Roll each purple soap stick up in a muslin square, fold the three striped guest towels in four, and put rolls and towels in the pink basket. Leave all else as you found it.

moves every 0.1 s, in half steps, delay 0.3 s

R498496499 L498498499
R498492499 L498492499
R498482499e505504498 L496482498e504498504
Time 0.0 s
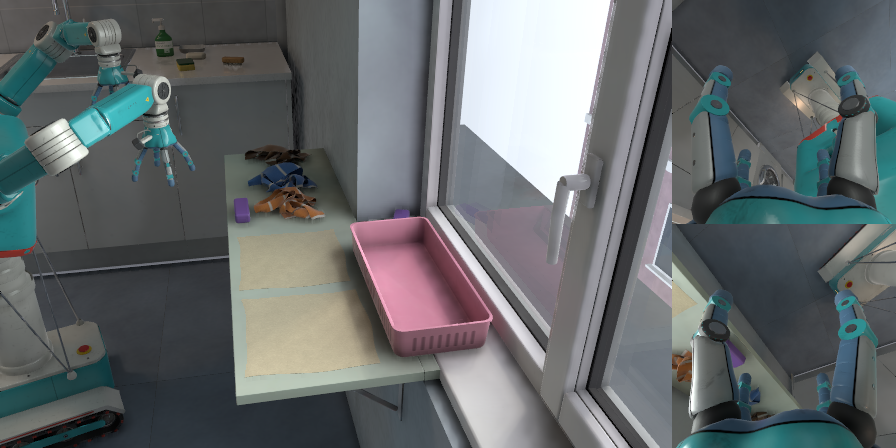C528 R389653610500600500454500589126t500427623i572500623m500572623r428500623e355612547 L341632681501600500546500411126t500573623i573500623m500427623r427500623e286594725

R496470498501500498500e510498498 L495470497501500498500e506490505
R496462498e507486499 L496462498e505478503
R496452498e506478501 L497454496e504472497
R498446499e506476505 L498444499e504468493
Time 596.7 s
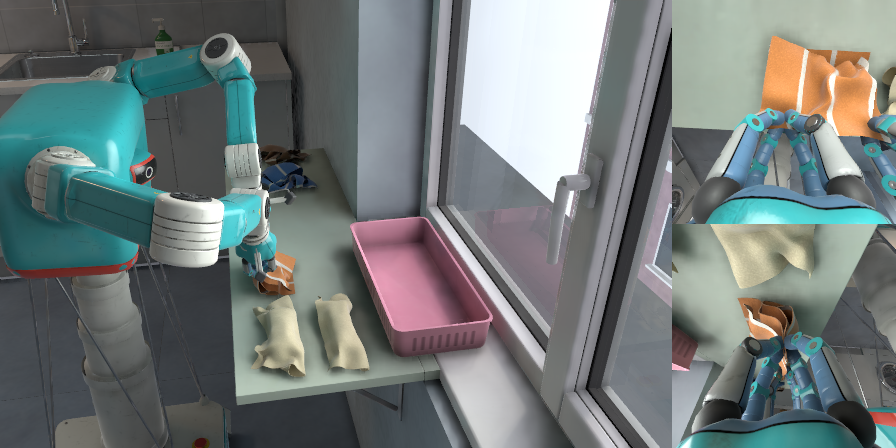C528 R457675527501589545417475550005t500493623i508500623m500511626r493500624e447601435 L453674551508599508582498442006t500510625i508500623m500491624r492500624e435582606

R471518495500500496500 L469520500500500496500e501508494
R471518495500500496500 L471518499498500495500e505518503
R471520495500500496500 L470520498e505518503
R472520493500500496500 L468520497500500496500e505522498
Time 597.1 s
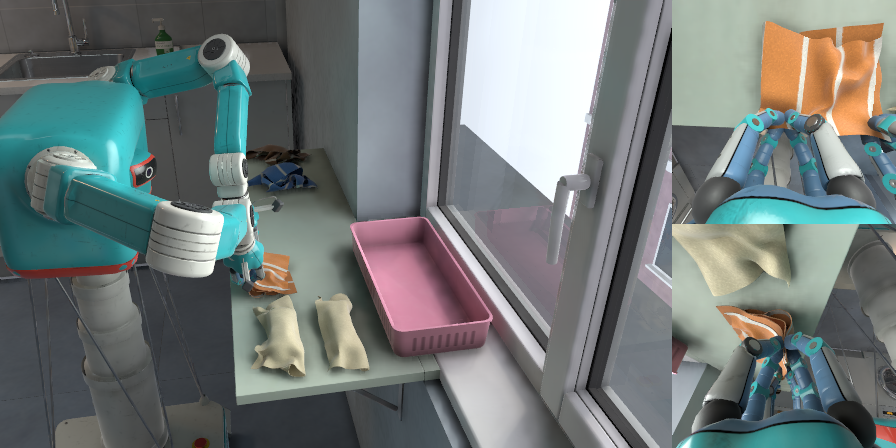C528 R452679526503589546416477550005t500493623i508500623m500511626r493500624e446604434 L448678551511599508582495442006t500510625i508500623m500491624r492500624e435582604

R470518492501500494500 L468520497500500496500e505524498
R470518492499502493500 L467518499500500496500e503518495
R472516493499502493500 L469516500501500494500e503520495
R477512493501500494500 L474512498501500494500e504522497
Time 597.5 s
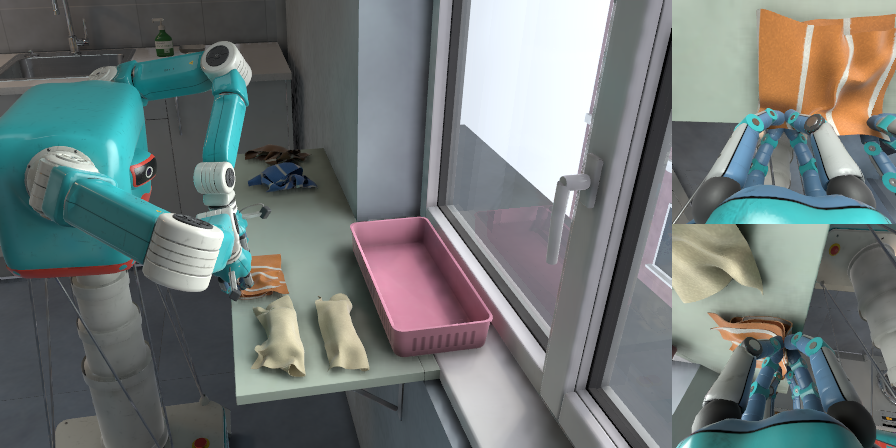C528 R446683525506588546415480549005t500493623i508500623m500511626r493500624e445608433 L442683550515599507581492442006t500510625i508500623m500491624r492500624e436586604

R485506495500500496500 L480508499e503518499
R493502496 L488504501501500498500e502510501
Le502508501
R499498497
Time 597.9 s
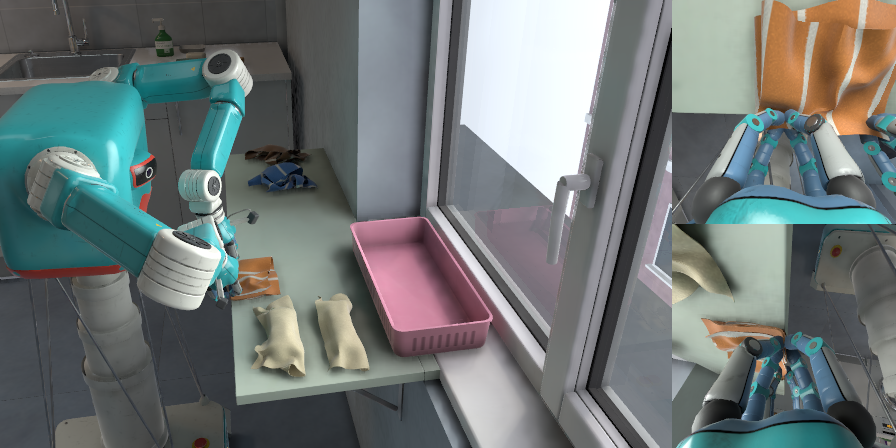C528 R440687524510588547415483549005t500493623i508500623m500511626r493500624e443615432 L437686549519598507581488442006t500510625i508500623m500491624r492500624e436591603

hold
hold
hold
hold
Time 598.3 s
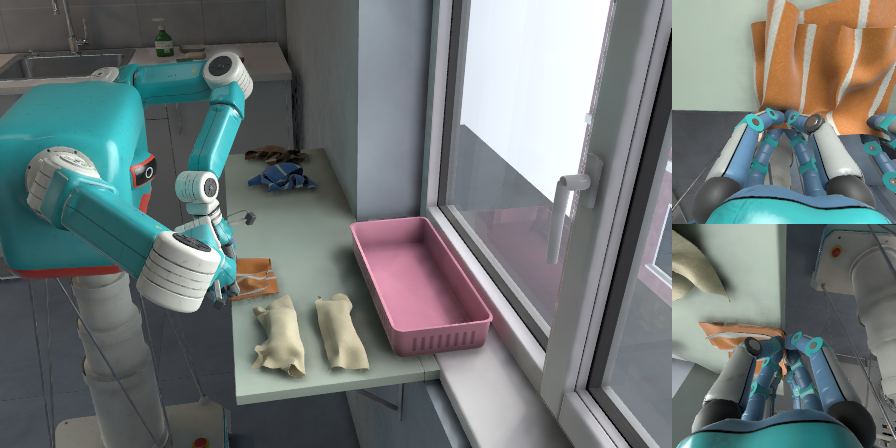C528 R440687524510588547415483550005t500493623i508500623m500511626r493500624e443615432 L436686549520598507581488442006t500510625i508500623m500491624r492500624e436592603

L496498503
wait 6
Rt500520485i471500477m500467473r531500475 L499498502499500502500t500474482i469500477m500529477r531500476
Rt500505494i487500490m500483487r514500489 L498496504t500490491i486500489m500513489r514500489
R500496496499500502500t500484499i512500499m500510496r487500498 L498496504498500504500t500513497i512500498m500488498r488500498
R500494496498500504500t500475500i525500500m500523497r474500499 L496494503496500503500t500521498i525500500m500476500r475500500
Rt500474501i527500500m500525498r471500500 L496494503496500503500t500526499i528500500m500473500r472500500
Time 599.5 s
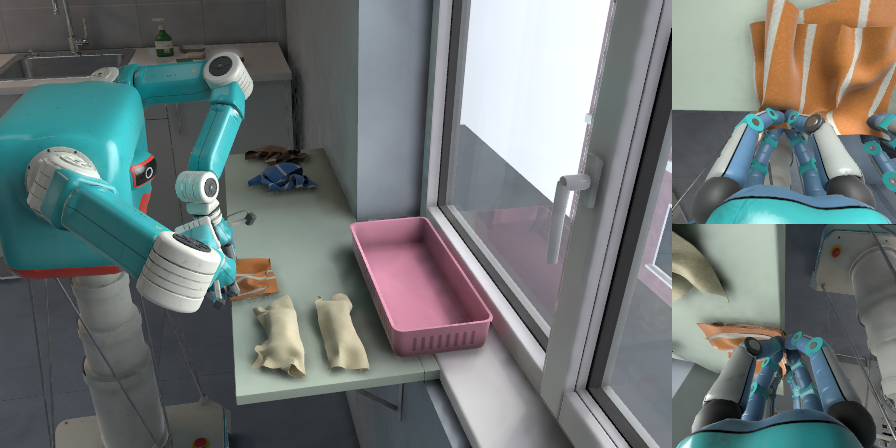C528 R440687524510588547415483550005t500492623i509500623m500511625r492500624e443615432 L436686549519598506581488442006t500510625i508500624m500491624r492500624e437592603

R501494498498500504500t500482501i521500501m500520501r478500501 L497494501496502503500t500517500i522500501m500479501r478500501
R499494497t500493500i509500500m500509500r490500500 L497494501496502503500t500507500i510500500m500491500r490500500
R499494497498500504500t500499501m500502501r498500501 L497494501496500503500i502500500m500498500r498500500
R498494499500500504500t500501500r501500500 L497494501496500503500t500499500
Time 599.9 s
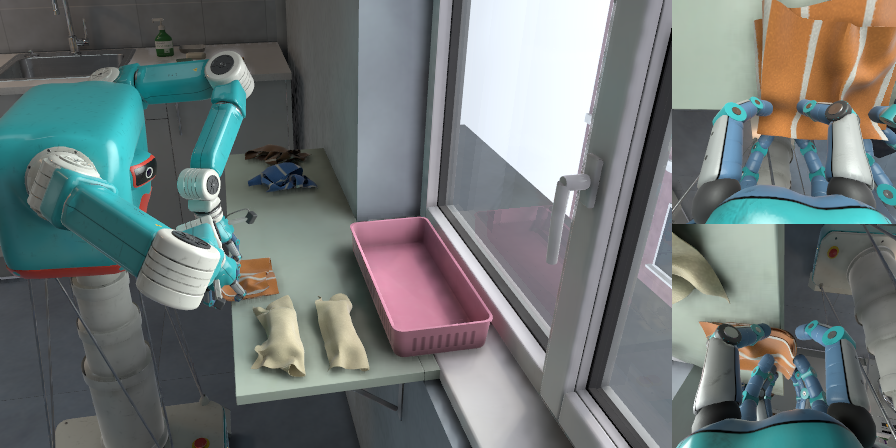C528 R440686524508588546415482550052t500467623i532500623m500532622r468500623e443614431 L436686550517598504581489442053t500534623i532500623m500468623r468500623e437592606

R500494500r501500500 L497494501496500503500
R498494499499500502500i499500501 L499494502496500503500
R498494499498500504500 L499494502496500503500
R498494499500500504500 L497494501496500503500
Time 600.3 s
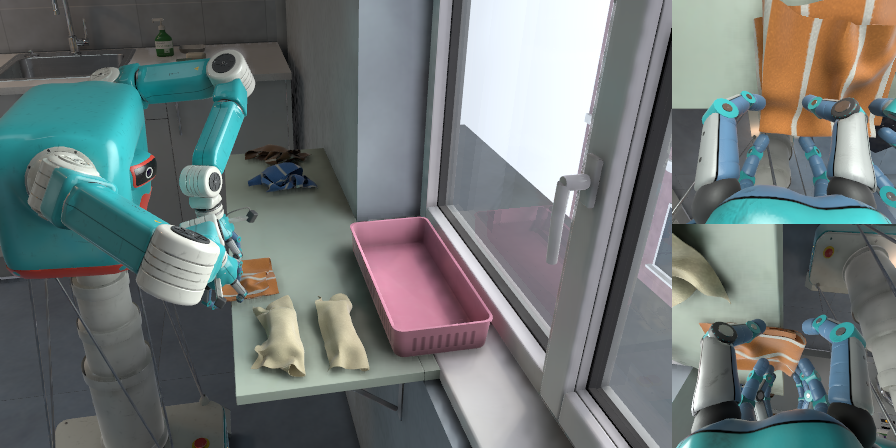C528 R440686523506589546416480550055t500466623i535500623m500535623r466500623e443612431 L436685550515599502581489442056t500534623i535500623m500465623r465500623e437591608

R499494497500500504500 L497494501496500503500
R499494497 L497494501496502503500
R498494499499500502500 L499494502496502503500
L499496502498500504500
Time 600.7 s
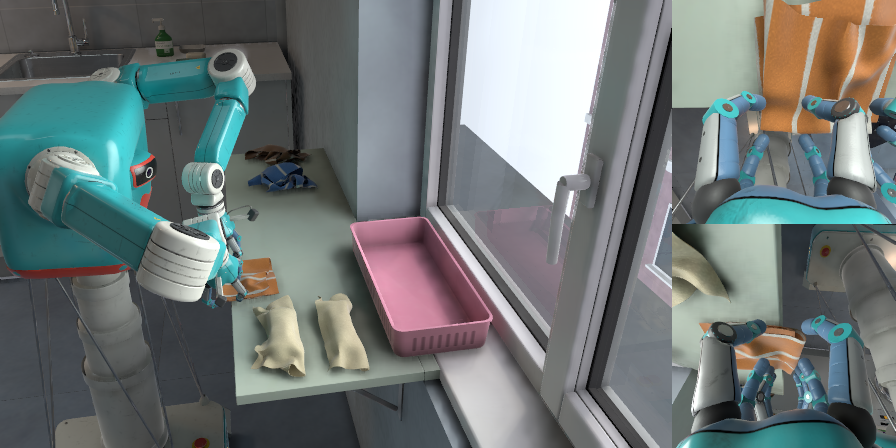C528 R440685523503589545417477550055t500466623i534500624m500534623r466500623e444611431 L435684550513599499581489443056t500534623i535500623m500465623r466500623e438591610

R498496499499500502500
L498496499
hold
hold
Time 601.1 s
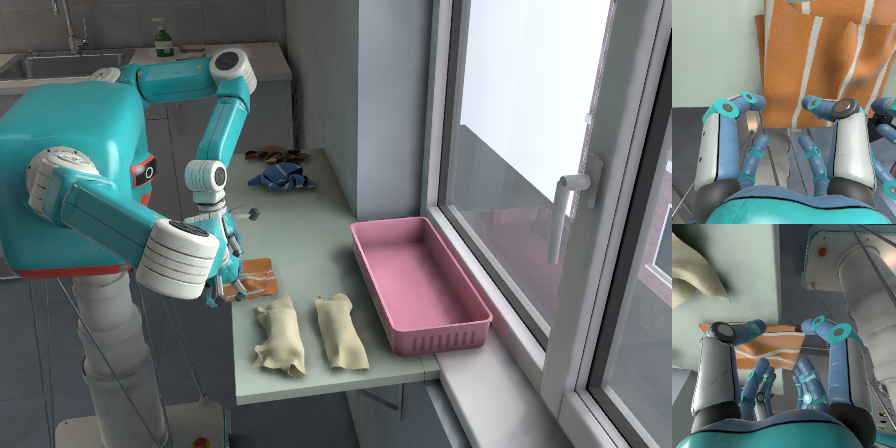C528 R440684523502589545417476550055t500466623i534500624m500534623r466500623e444610431 L435684550511599497581490442056t500534623i535500623m500465623r466500623e438592612

hold
R498480499 L500480500
R500464500 L500464500
R502462501 L500462504
R504466502497500501500e511450514 L503468508
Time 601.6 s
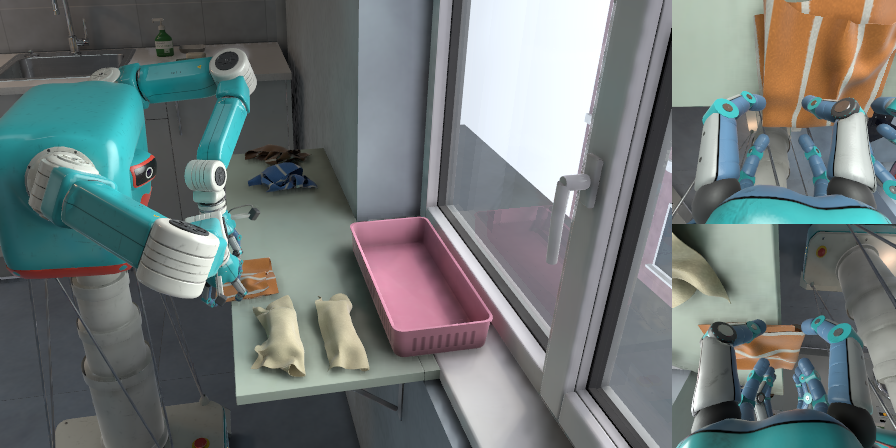C528 R440684523501589545417476550055t500466623i534500624m500534623r466500623e444609431 L435683550511599497581490442056t500534623i535500623m500465623r466500623e438591612

R504468500496500500500e520408537 L504470509499500502500
R506470501496500500500e520386550 L504470511
R515466501488500501500e513398554 L508468524501500503500
R527460500479502501500e509422549 L519462543502500505500
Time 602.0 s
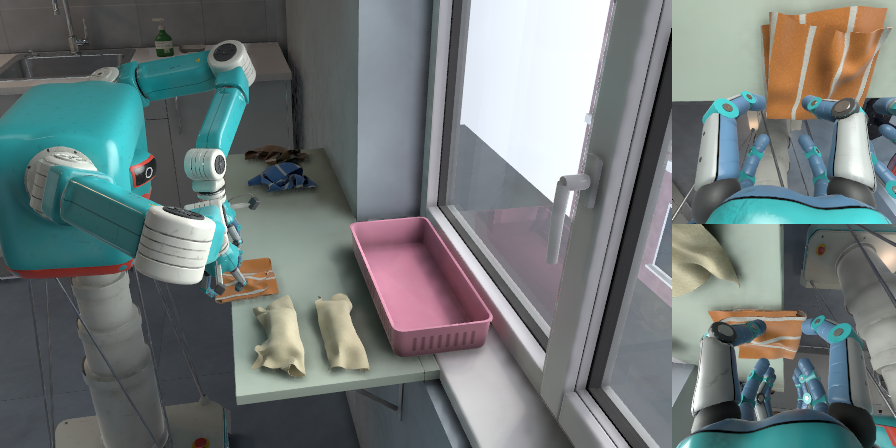C528 R440676523501590544417477551055t500466623i534500624m500534623r466500623e446596435 L436676551511599497581490442056t500534623i535500623m500465623r466500623e437586616

R535460502475502501500e508442547 L524462555502500505500
R537460503475500501500e505450543 L525464557502500505500
R535458502475500501500 L525464557502500505500
R535458502475500501500 L524462559501500507500
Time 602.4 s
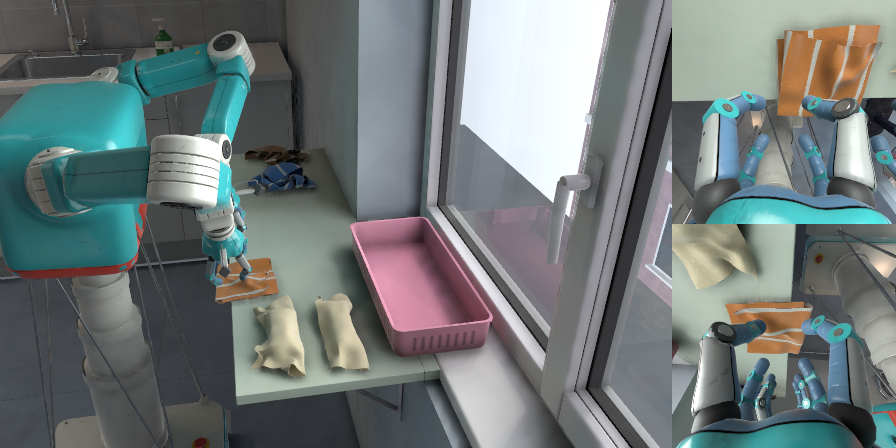C528 R445669523501594534418482554055t500466623i534500624m500534623r466500623e448577445 L439668559508600498581492442056t500534623i535500623m500465623r466500623e436581626

R535460502475502501500 L524462559501500507500
R535460502475502501500 L525464557502500505500
R528466503479500501500 L522468546503500504500
R519476503484500501500 L517476533503500504500
